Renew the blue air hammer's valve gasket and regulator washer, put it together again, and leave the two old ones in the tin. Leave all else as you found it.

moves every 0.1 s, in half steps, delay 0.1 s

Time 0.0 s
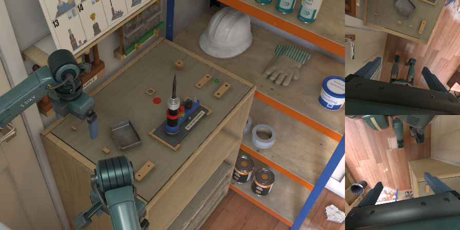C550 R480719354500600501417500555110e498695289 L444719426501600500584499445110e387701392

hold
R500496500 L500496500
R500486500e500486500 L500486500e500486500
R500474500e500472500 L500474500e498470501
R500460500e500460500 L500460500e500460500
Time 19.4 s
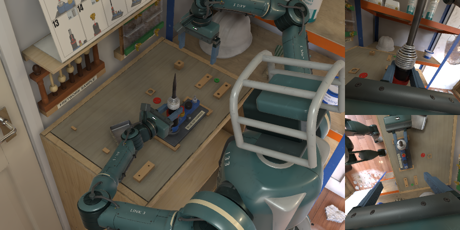C550 R528720504500600500420500560110e597690515 L512768491558508581581500442033e461747376

L487498507498420501500
L485496506500416500500e612650510
L481496505502412499500e634632540
L478496502502406499500e649602565
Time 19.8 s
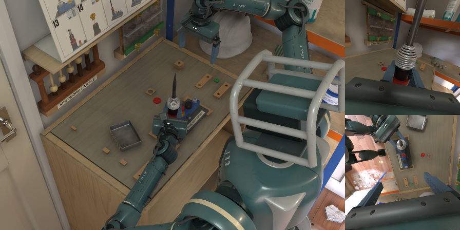C550 R528720504500600500420500561110e597690515 L510769492504509599600501496033e475777371

L477496498501404498500e655568582
L476496496501402498500e641528598
L478496493501406498500e614494605
L481496492502424499500e572470593
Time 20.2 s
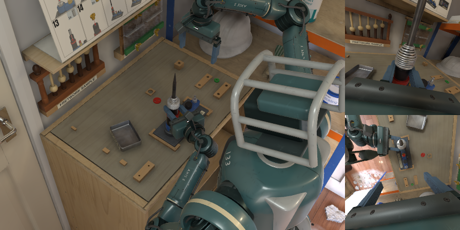C550 R528720504500600500420500561110e597690515 L507769491441509580580501559033e506792386

L486496493502446499500e541466570
L489496497502470499500e518478539
hold
hold
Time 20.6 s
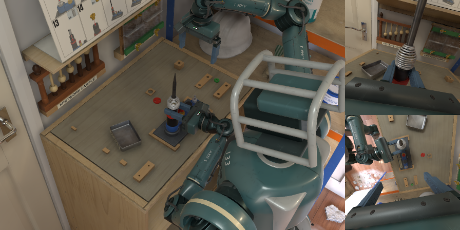C550 R528720505500600500420500560110e597690515 L505769490414509550550501587033e517787400

L492496500502502499512
L499498502502522499500
L508502508500548500500
L516504514500578500500e402514416
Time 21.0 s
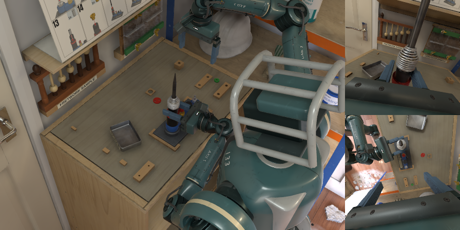C550 R528720504500600500420500560110e597690515 L504768489414509550551500586042e515788399

L518502514501600502500e362492397
L517500510502606501500e344460394
L520500505502602499500e348428409
L519498503500596500500
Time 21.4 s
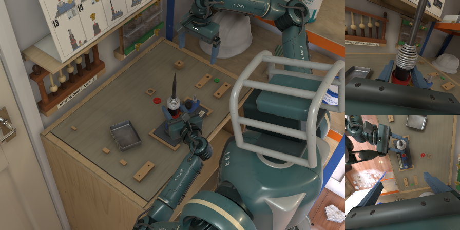C550 R528720504500600500420500560110e597690515 L507769491456509589589501545045e490786380

L519500501500592500500
L514500498500588500500
L509500496500584500500
L507500494500582500500
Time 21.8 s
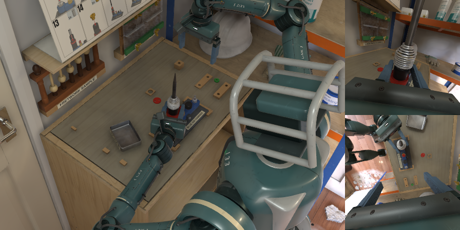C550 R528720504500600500420500560110e597690515 L512768492528508596596500472045e466764371

L505500495498580501500e487396569
L504502493498576501500
L506504490498574501500
L507502488498572501500
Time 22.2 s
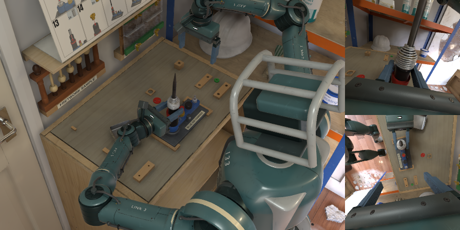C550 R528720504500600500420500560110e597690515 L512768490575508566566500425045e462743383

L506498490500566500500
L504498491500552500480
L503500495500516500500
L501500502500478500500
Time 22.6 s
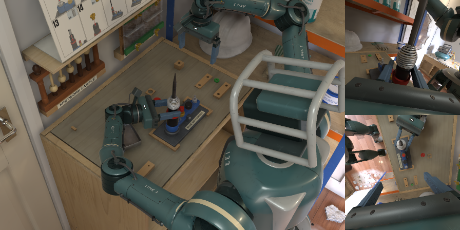C550 R528720504500600500420500560110e597690515 L513768489595509530530500405045e474741404

L494500508500448500500
L494500510500436500500
L492500510500428500500
L492500510500424500500
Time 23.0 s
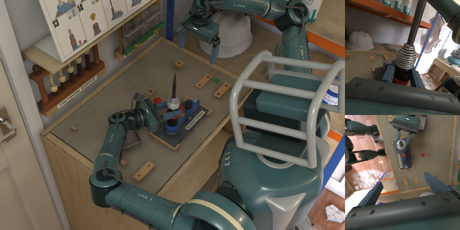C550 R528720504500600500420500560110e597690515 L513768490585509551552500414034e465741390

L490500509500422500500
L492500508500422500500
L491500506500422500500
L491500504499420498500
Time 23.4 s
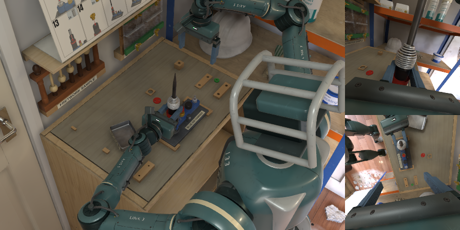C550 R528720504500600500420500560110e597690515 L511768491545508589589501455034e462754373

L488500503499416498500
L486500502499410498500e635630541
L485500500499406498500e648598567
L484500496499404498500e654564584
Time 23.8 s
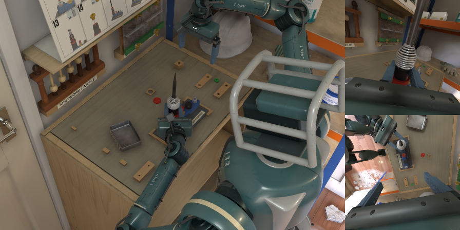C550 R528720504500600500420500561110e597690515 L509768492486509599599501514034e483783374

L486500493501404498500e650532593
L489502490501410498500e615494600
L494500491501428498500e575472588
L498500494501456498511e532470560
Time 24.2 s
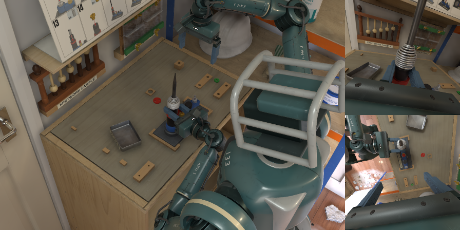C550 R528720504500600500420500560110e597690515 L506768491432508573573501568034e511791392

L502500499501502498500
L506500507500546500500
L505500511500582500500e388510411
L511500512500602500500e353484394
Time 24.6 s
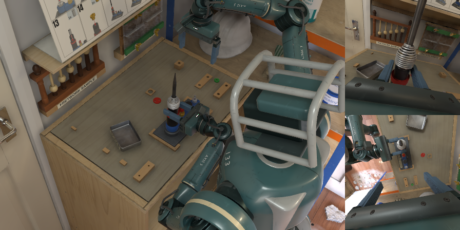C550 R528720504500600500420500560110e597690515 L506769490424509564564500577045e510789395

L517498508500606500500e345452396
L520498505502602499500e353420412
L517498502502594499500e370396437
L515500500500590500500
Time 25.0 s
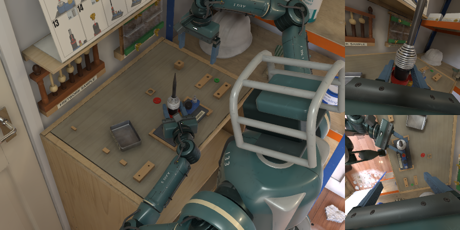C550 R528720504500600500420500560110e597690515 L508768492476509597597500524045e481780375

L514500496500586500500
L509498496500584500500
L507498494500582500500
L504498493500580500500
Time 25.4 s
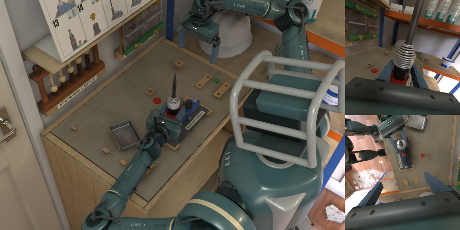C550 R528720504500600500420500560110e597690515 L512768491544508589590500456045e462755373

L506502492498576501500e517448582
L506502490498574501500e537474596
L507502488498570501500
L506498490500562500500
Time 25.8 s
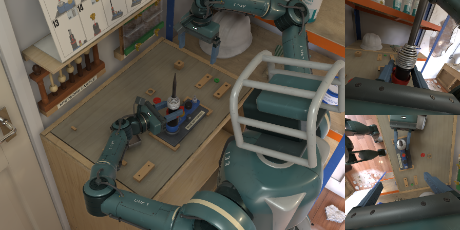C550 R528720504500600500420500560110e597690515 L513768490580508559559500419045e464741389

L504500491500546500480
L501500498500510500500
L499500502500472500500
L496498507502444499500
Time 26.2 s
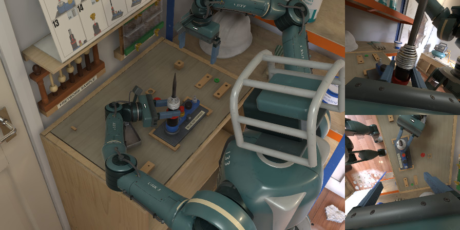C550 R528720505500600500420500560110e597690515 L514768489596509526526499403035e474741404

L492498510500434500500
L492498510500428500500
L492498510500424500491
L490498509500422500500
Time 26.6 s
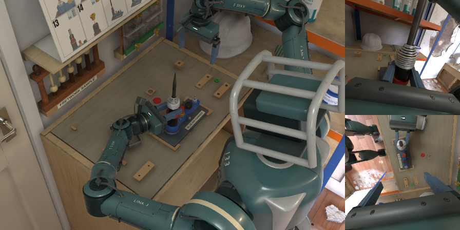C550 R528720504500600500420500560110e597690515 L513768490576508564565500424033e462743384

L492498508500422500500
L491498506500422500500
L491498504500418500500
L488498503500414500500e612642518
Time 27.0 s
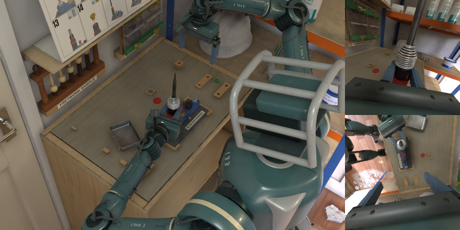C550 R528720504500600500420500560110e597690515 L511768492536508593593500464033e465762371

L486498502499410498500e632618548
L485498498499406498500e645590572
L484498496501404498500e653560588
L486500493501404498500e647526598
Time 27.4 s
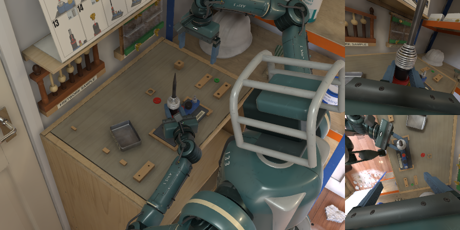C550 R528720504500600500420500560110e597690515 L508768492466509594594501534033e491788379

L492500492501412498500e618494595
L496500491499432498500e572472585
L498500494501456498500e540472558
L501500496501478498500
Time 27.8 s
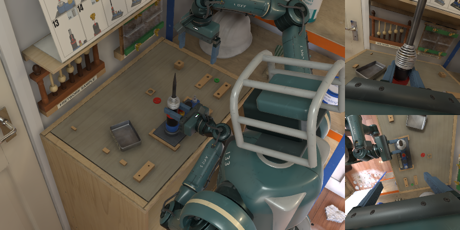C550 R528720504500600500420500560110e597690515 L506768490418508557557501582033e515788398

hold
hold
L505500503501524498512
L506498507501550498500
